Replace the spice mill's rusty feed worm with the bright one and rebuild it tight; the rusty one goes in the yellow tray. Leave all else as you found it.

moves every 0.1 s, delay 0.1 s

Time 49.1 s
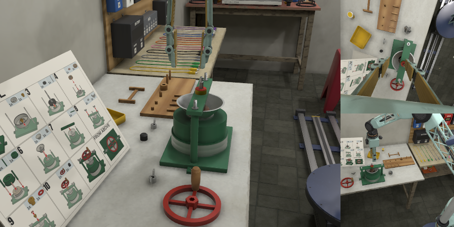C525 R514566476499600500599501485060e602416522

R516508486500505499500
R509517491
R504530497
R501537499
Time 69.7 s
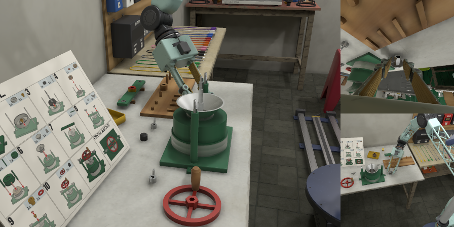C525 R528619520544570444578500562046e558464571

hold
R500490500
R500480500
R500471501
R500468500
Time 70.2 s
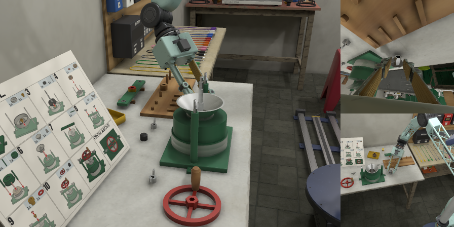C525 R528616520544570443579500562046e559461571

R500466500
R500467500
R503475501501500500500
R506486502503500501500
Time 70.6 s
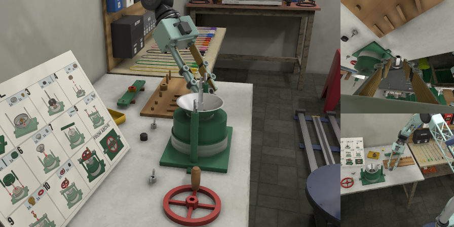C525 R528601520543570444579500562046e565448571

R507494501508500504500
R505498501513501507500
R504498501517501510500
R504499502519501511500
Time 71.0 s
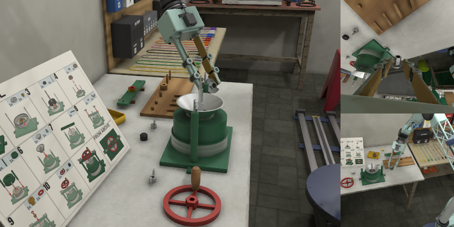C525 R531598521539577450580499560046e570440568

R505499502519501511500
R506499502519501511500
R506499502519501511500
R506500502519501511500
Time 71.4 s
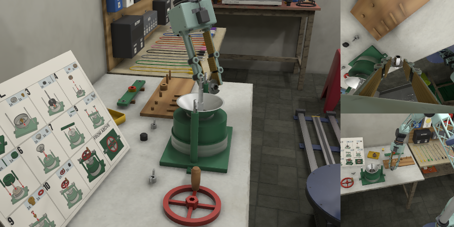C525 R533598522524593473582496557046e584423555

R506500502519501511500
R507500502519501511500
R507500502518501511500
R506500501518502510500
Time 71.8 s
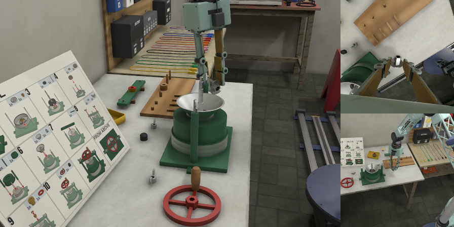C525 R536599523508600497584495554046e593416543

R506500501517502509500
R506500501517501509500
R506500502517501510500
R506500502518502511500
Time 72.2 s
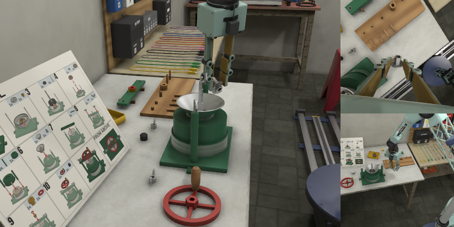C525 R538599524497599517586494551046e598415533

R506500501518502511500
R507500501519501511500
R507500502519501511500
R506500501519502511500
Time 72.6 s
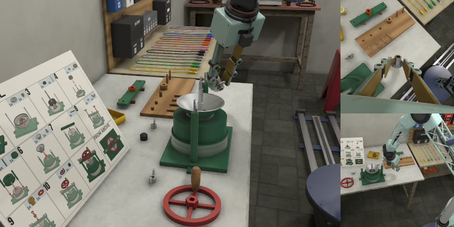C525 R541599525484591539588494548046e602418518

R506500502519502511500
R506501502519502511500
R506501501519501512500
R505500500519501512500
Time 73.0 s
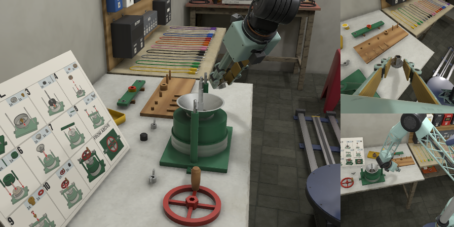C525 R544599526474575561590496544046e604427502

R505501501519502512500
R504502501519502511500
R504502501517501510500
R505502501514501508500
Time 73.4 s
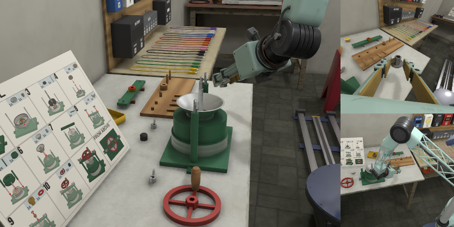C525 R546599526466553578591499541046e603443486

R505507502509501506500
R505517501505500503500
R504524501
R502526501
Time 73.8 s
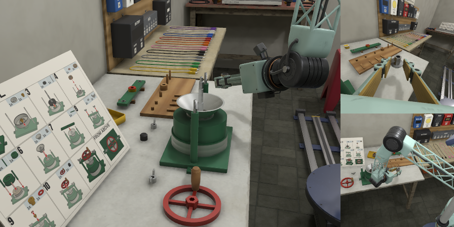C525 R548602526463538585592501540046e602456477

R501525501
R500523500
R500523500
R500521500
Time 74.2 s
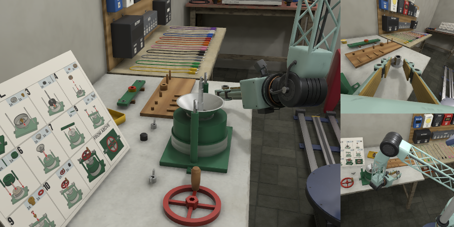C525 R548614527463537585592501540046e599469473

R500517500
R500510500
R500505500
hold
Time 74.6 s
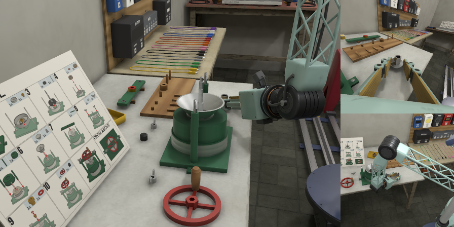C525 R548620527462537585592501540046e598473472

R500500500
hold
hold
R500501500
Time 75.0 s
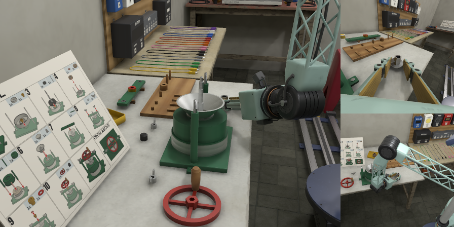C525 R548621527462538584591501540046e597473472

R500502500500500500518
hold
hold
hold
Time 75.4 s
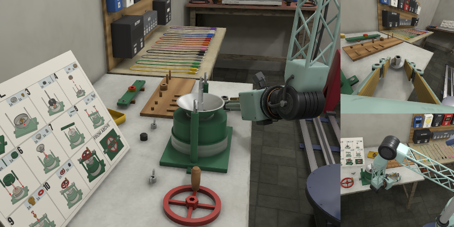C525 R548621527462538584592501540062e597473472

hold
hold
R501491498
R502480497
R502468497
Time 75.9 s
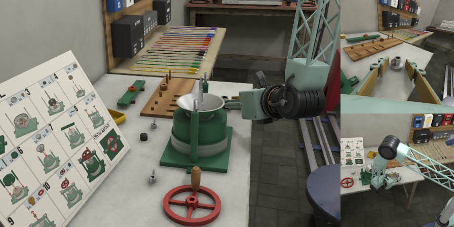C525 R548619526462538584591501540064e598472472

R501465498
R500475499498502499500
R499488500495503498480
R498496502490504497500
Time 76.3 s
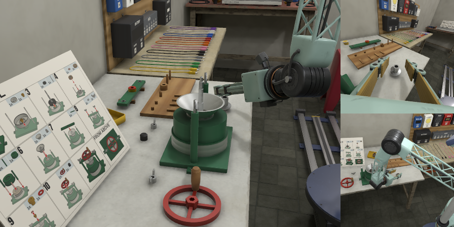C525 R549607525464542583592502539064e602458476

R499497502485504497500
R499497502482505496500
R500497502481505495500
R499497502481505494500
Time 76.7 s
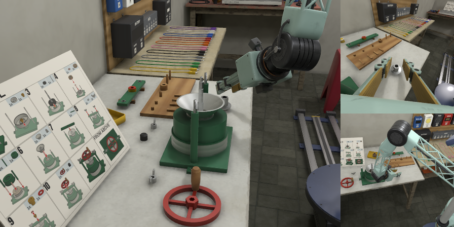C525 R548606526470558575594505534044e602447485

R499497502480505494500
R498498502480505495500
R499497503480506495500
R499497503480506494500
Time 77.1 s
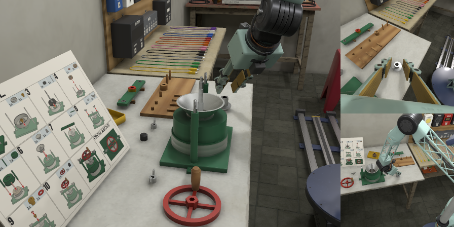C525 R548605527479578559596507526044e601431500

R499498504480505494500
R498498504480505494500
R499498503481505494500
R498498504481505494500
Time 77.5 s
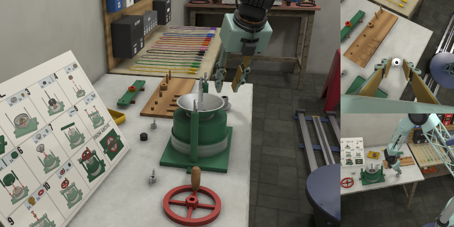C525 R548604528488592537598505517044e600420518

R498498503480505495500
R498498504481505495500
R499498503483504496500
R499499503487503496500
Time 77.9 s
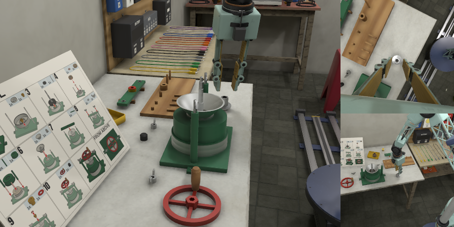C525 R547603530496599514600503509044e598414535

R499499503490503497500
R499500501493502498500
R500500500495501499500
hold
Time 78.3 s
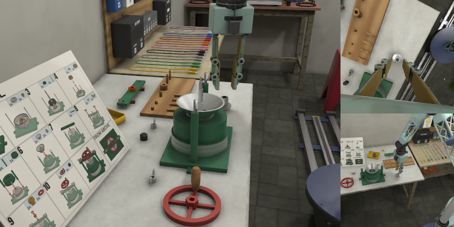C525 R546603530499600501600501506044e597412544

hold
hold
R500511501
R500521501
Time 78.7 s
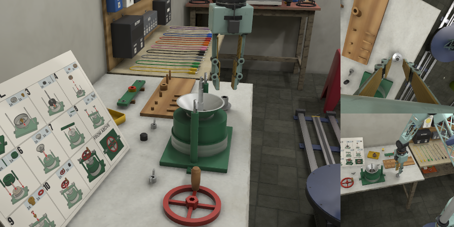C525 R546604530499600500600501506044e595413545

R500526500
R500521499
R500515500
R500509500
